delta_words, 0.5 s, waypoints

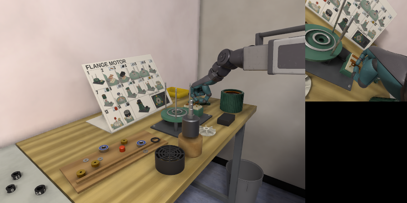R 197 304 830, -2 100 1, -71 -2 71, 0, tips 17 40 103, 19 60 104, 7 33 73, -8 29 66, -17 31 58. Base. Camera 1194, -1 33 94, 100 4 0

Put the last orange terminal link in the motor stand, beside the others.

R down 9 near 1t501502499i500497499m500500500r500500499l500500501 B500500500
